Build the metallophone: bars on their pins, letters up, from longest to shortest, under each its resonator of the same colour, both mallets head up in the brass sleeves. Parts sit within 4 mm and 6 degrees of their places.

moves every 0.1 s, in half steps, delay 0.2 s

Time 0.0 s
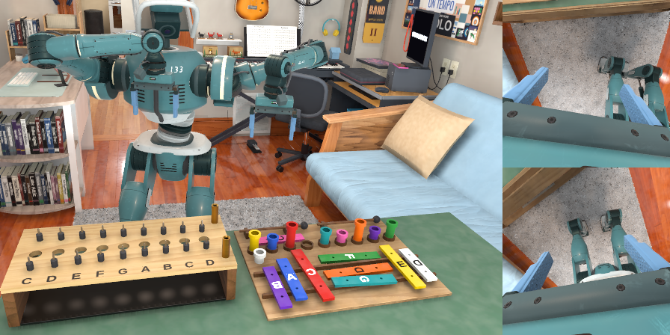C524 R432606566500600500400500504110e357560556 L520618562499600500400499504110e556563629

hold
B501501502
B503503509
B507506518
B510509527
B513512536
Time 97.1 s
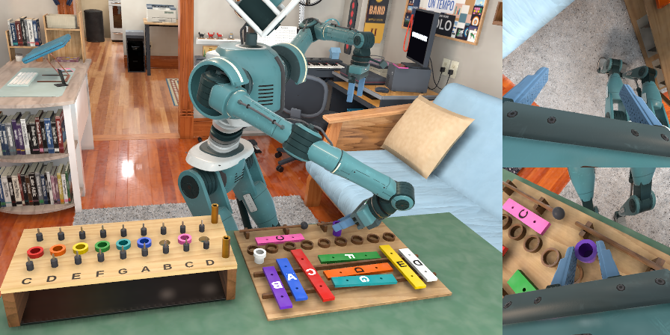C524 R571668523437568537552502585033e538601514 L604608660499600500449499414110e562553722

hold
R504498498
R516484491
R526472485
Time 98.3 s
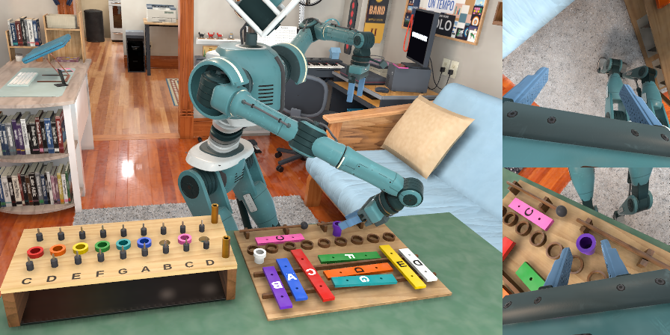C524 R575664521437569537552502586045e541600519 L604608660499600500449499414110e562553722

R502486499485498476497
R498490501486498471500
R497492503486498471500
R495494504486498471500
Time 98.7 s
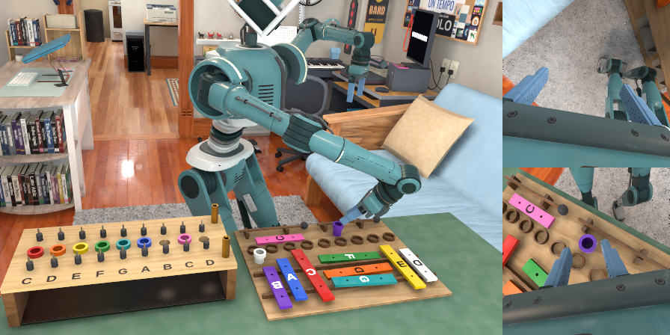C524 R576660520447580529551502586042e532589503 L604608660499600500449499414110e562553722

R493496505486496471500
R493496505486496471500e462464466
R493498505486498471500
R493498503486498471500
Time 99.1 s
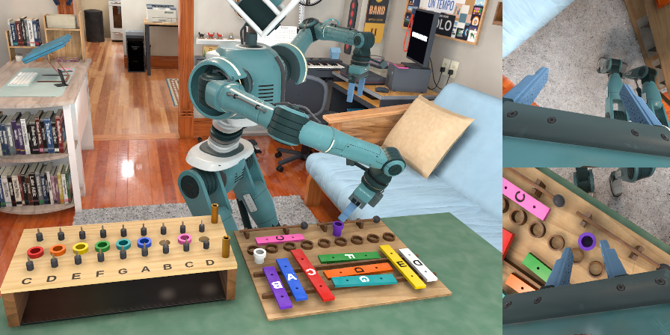C524 R574658521466592519549500587042e522581494 L604608660499600500449499414110e562553722

R493498503485496474500
R495500504485496476500
R495504504488498477500
R498506501490498481500
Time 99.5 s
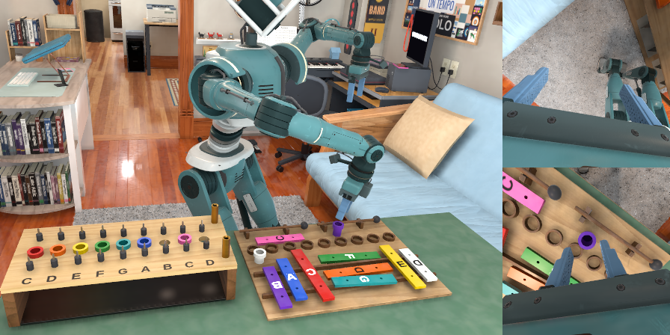C524 R573658522486599507547500588042e515576490 L604608660499600500449499414110e562553722

R500506500492498486500
R502504499497500493500
hold
hold
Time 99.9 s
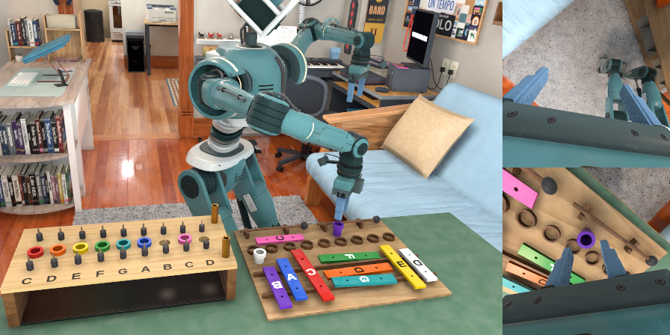C524 R573659523500600500546500589042e512575488 L604608660499600500449499414110e562553722

hold
R498512501
R496524502
R496532502
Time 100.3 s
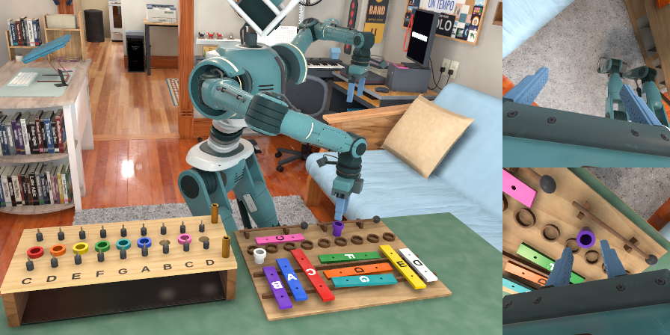C524 R573659522500600500546500589042e512576488 L604608660499600500449499414110e562553722

R498534501
R500528500
R500522500
hold
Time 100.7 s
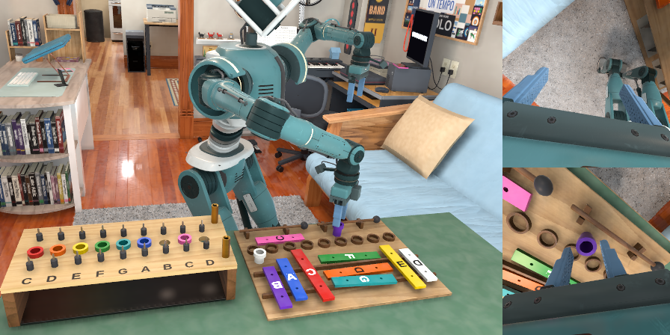C524 R572666523500600500546500589042e513579488 L604608660499600500449499414110e562553722

R500504500
R500500500500498500482
hold
hold
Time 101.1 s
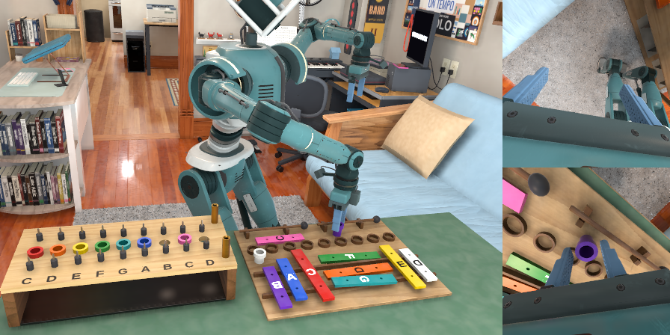C524 R572668523500600500546500589042e513580488 L604608660499600500449499414110e562553722

hold
hold
hold
R498474501
R490448496500502500504
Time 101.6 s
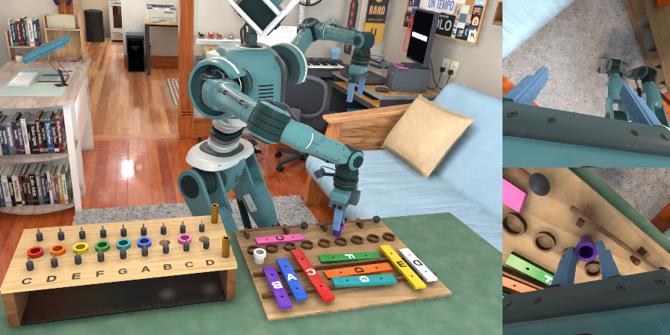C524 R572668523500600500545500589031e513580488 L604608660499600500449499414110e562553722

R462444481e455462480
R431454466
R416460460
R413462459
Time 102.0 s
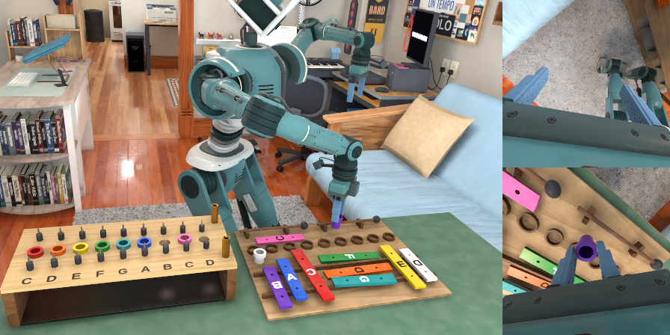C524 R566659520500600500546500589032e503573484 L604608660499600500449499414110e562553722

R413464459
R413466459
R412466457
R412464457
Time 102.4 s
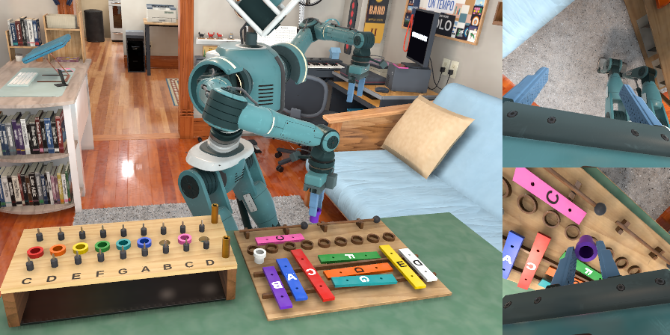C524 R547650510501600500546500589032e478572480 L604608660499600499449499414110e562553722

R413464459
R413464459
R412464457
R412466457
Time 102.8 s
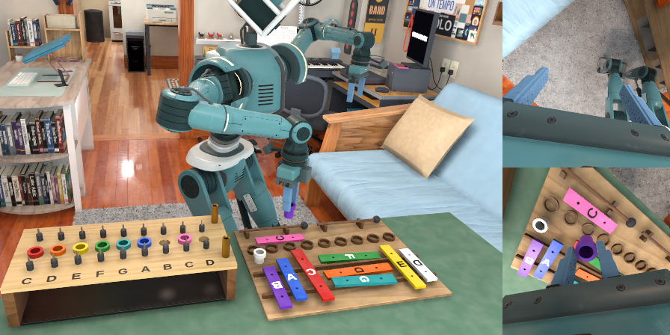C524 R528642501501600500546500589032e452576483 L604608660499600499449499414110e562553722

R414466456
R414464456e424554552
R411464455e436556553
R411468455501498502500e442538553
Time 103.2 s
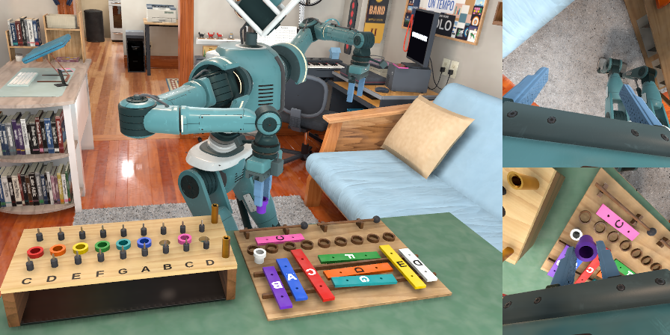C524 R509634491500600500546500589032e431587494 L604608660499600499449499414110e562553722

R410476456e445516554
R407484455e445496556
R406498453e446480558
R408512452e449472559
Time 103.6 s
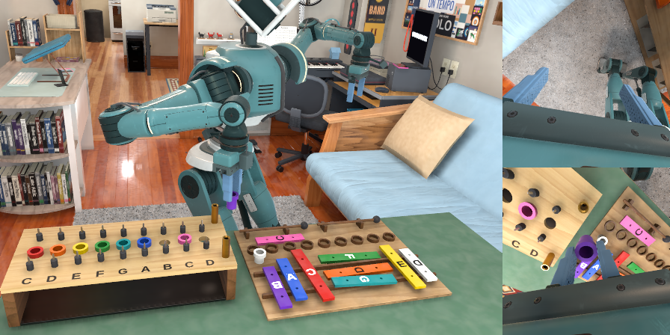C524 R489627482500600500545500589032e418592506 L604608660499600500449499414110e562553722

R409520454e458474555
R411526455
R420534460
R434542467
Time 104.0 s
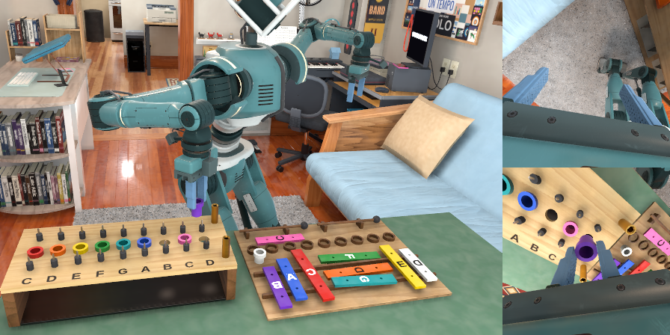C524 R469630471500600501545500589032e409587518 L604608660499600500449499414110e562553722

R458542479
R480536489
R492520497e498508505
R497506499
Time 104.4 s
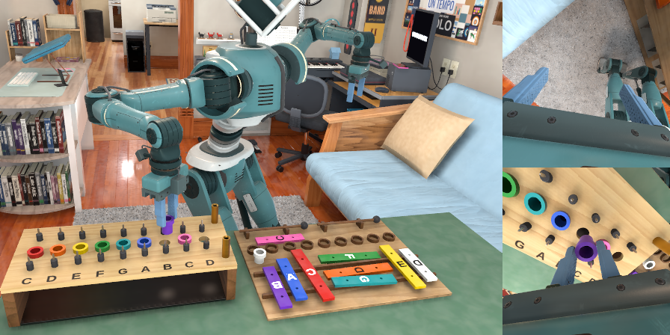C524 R457639465500600500545500589032e407587522 L604608660499600500449499414110e562553722

hold
R500500500500502500500
hold
hold
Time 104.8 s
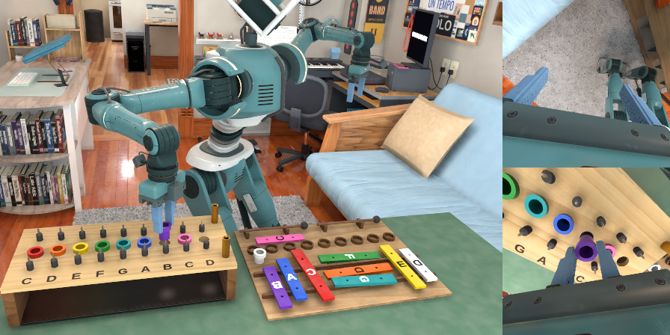C524 R456641465500600500545500589032e407588522 L604608660499600500449499414110e562553722

R501508502501500502500
R501514502
R501514502
R500512500
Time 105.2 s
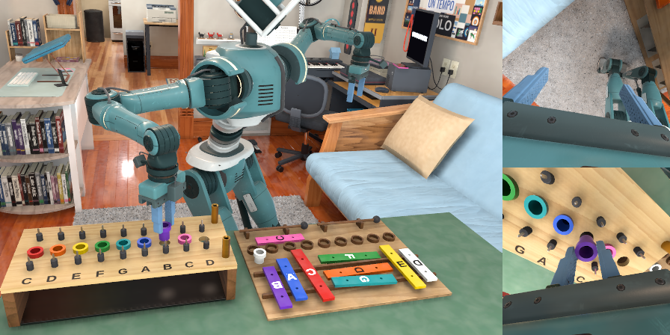C524 R456642465499600500546500589032e407588522 L604608660499600500449499414110e562553722

R500512500
R500514500
R500518500
R500522500
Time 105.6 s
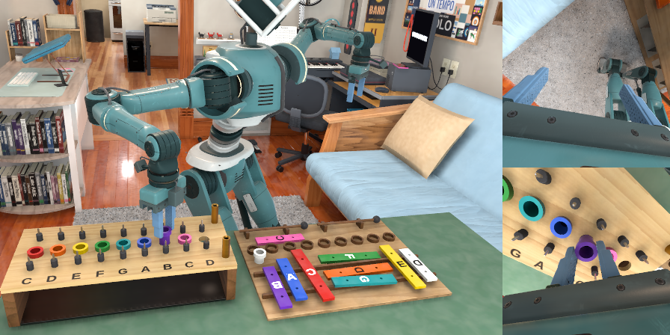C524 R456645465499600500546500589032e407588522 L604608660499600500449499414110e562553722

R500524500
R500520500
R500512500
Re502510499
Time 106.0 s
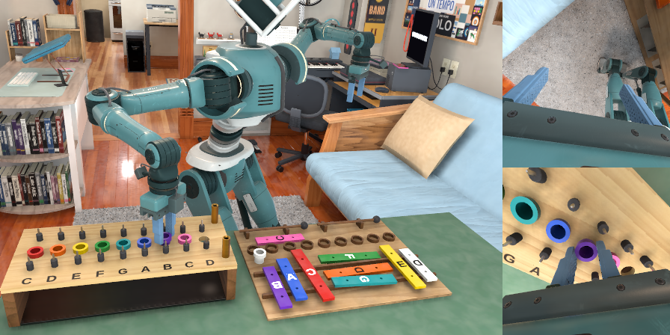C524 R456650465499600500546500589032e407587522 L604608660499600500449499414110e562553722

hold
hold
R500500500498500501510
R500500500498500501508
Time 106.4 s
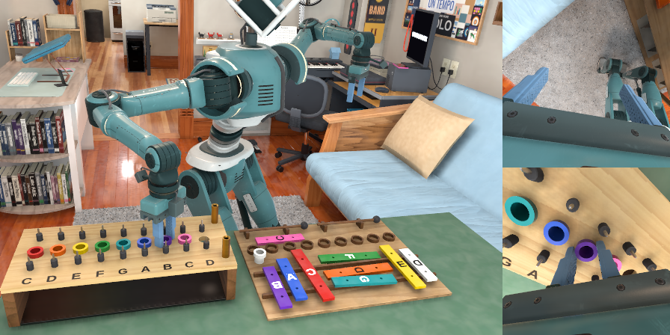C524 R456651465499600500546500589032e407589522 L604608660499600500449499414110e562553722

hold
hold
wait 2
R500474500
R505448502
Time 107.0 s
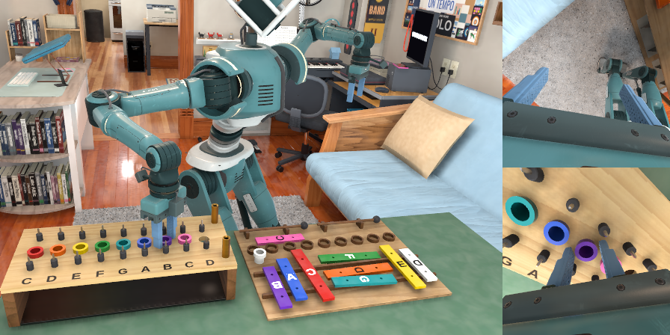C524 R456651465499600500546501589040e407589522 L604608660499600500449499414110e562553722

R523436508
R546438515502500499503e512498477
R570456522e518500466
R585476527e528494453
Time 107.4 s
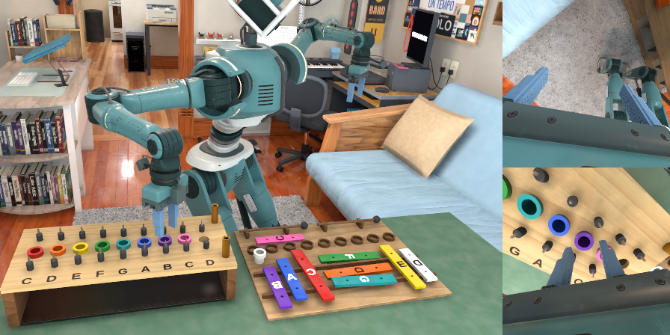C524 R460640466499600500546501589040e408587520 L604608660499600500449499414110e562553722

R591486529e531492450
R591492529e536496448
R588508528
R585524527
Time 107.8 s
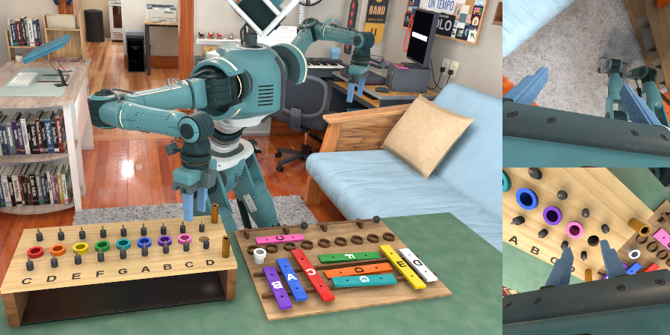C524 R478634472499600500546501589043e415586509 L604608660499600500449499414110e562553722

R581538527
R580546525499500498500
R575554523
R568560521
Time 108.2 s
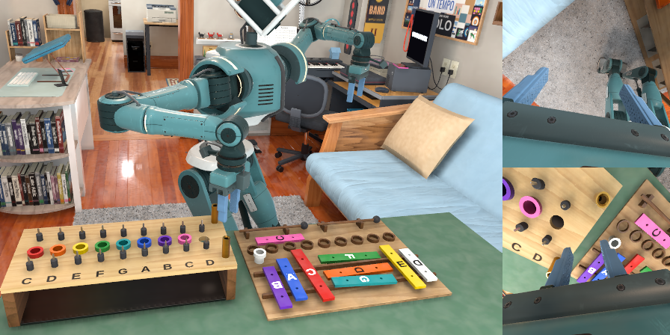C524 R497641479499600500546501589043e427583497 L604608660499600500449499414110e562553722

R557564517
R545562514
R528552510
R515538505
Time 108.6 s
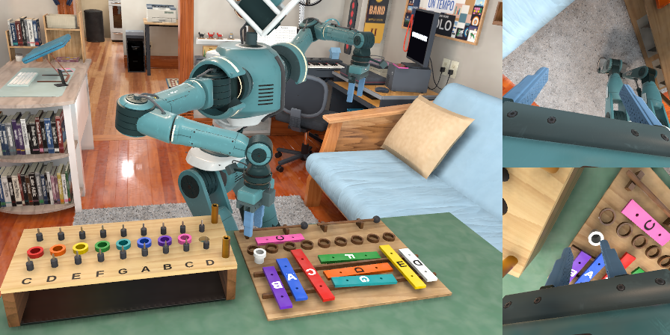C524 R511654483499600500546500589043e440581488 L604608660499600500449499414110e562553722

R507520501
hold
hold
hold
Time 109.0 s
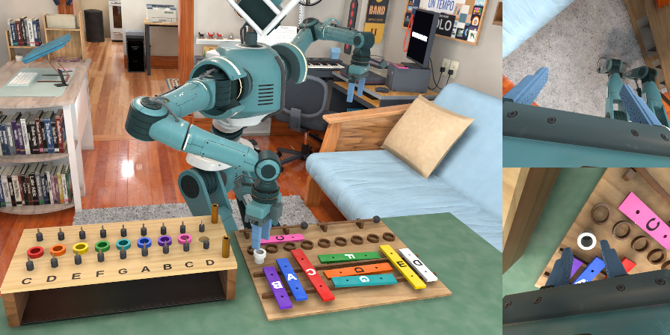C524 R514661484499600500546500589043e443582486 L604608660499600500449499414110e562553722

hold
R500512500499498498500
R498524501
R498530501
R500530500
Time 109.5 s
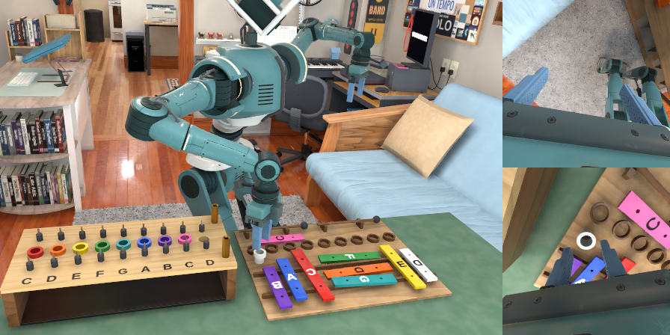C524 R514663484500600500545500589043e443582486 L604608660499600500449499414110e562553722

R502524499
R500518500
R500510500
hold
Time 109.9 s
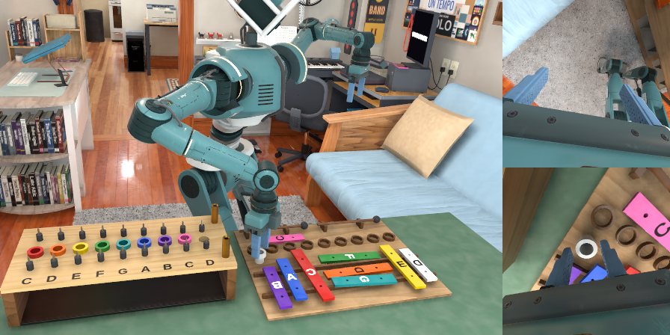C524 R514669484500600500545500589043e445583485 L604608660499600500449499414110e562553722

hold
R500500500500500500482
hold
hold
hold
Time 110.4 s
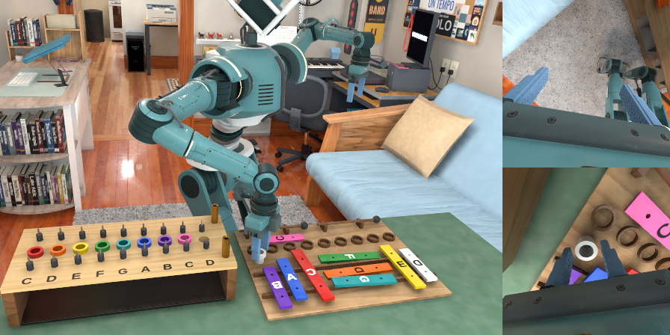C524 R514670484500600500545500589036e446583485 L604608660499600500449499414110e562553722

hold
hold
R498474501
R495446498
R480426493
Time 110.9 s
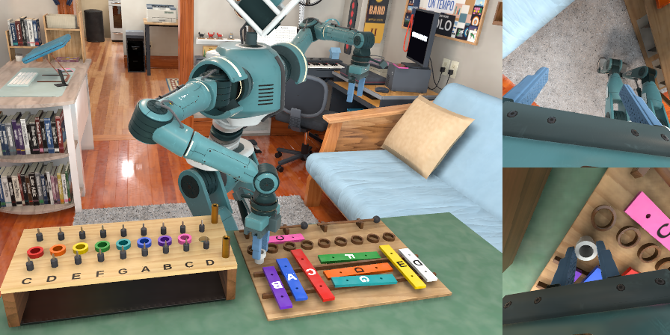C524 R514669484500600500545500589031e445583486 L604608660499600500449499414110e562553722

R464418487
R454416483e442504538
R446420481e441510540
R436430477e444512543
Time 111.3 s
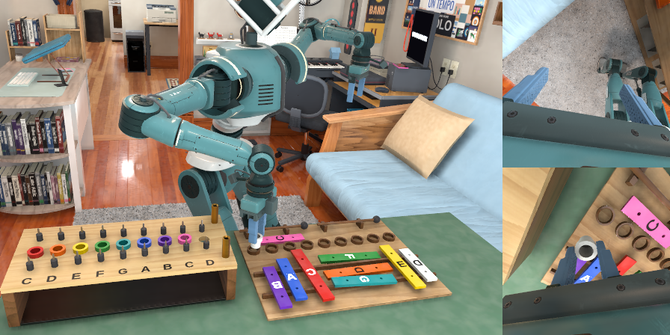C524 R509652482501600499545500589031e433582492 L604608660499600500449499414110e562553722

R428442474e447510544
R418454470501502502500e448514551
R415468469e452516551
R427498472
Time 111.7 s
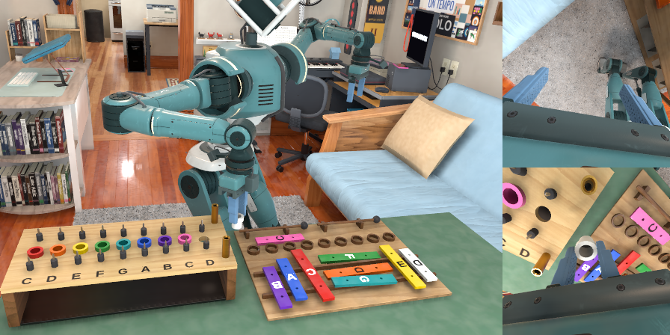C524 R494637477500600500545500589031e421585503 L604608660499600500449499414110e562553722

R442526477
R468536485
R490536496
R498522501
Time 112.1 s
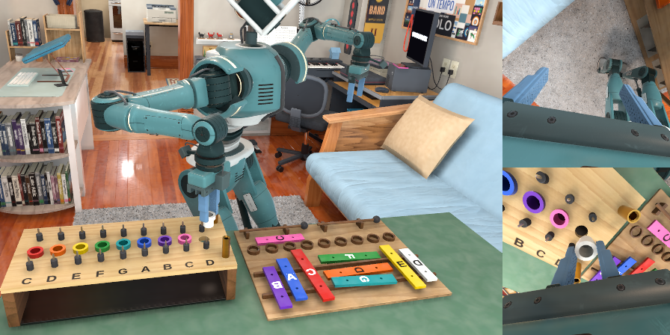C524 R479638471500600500546500589031e414586510 L604608660499600500449499414110e563553722

hold
hold
hold
R503508501501500502500
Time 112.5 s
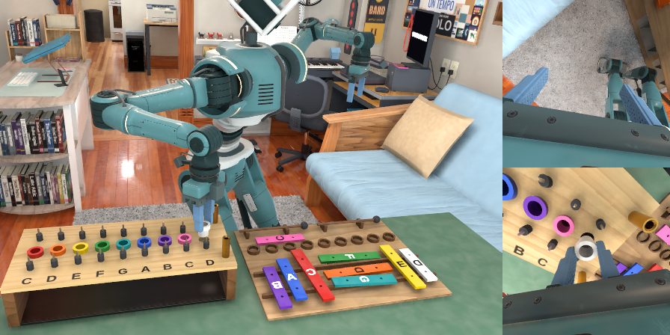C524 R479642471500600500546500589031e414586510 L604608660499600500449499414110e562553722

R503516503
R503516501
R502512499
R500512500
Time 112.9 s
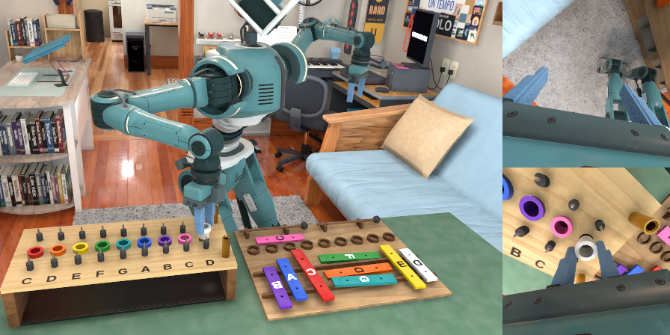C524 R479645471499600500546500589031e415585509 L604608660499600500449499414110e562553722

R500514500
R500522500e500508500
R500526500
R500516500
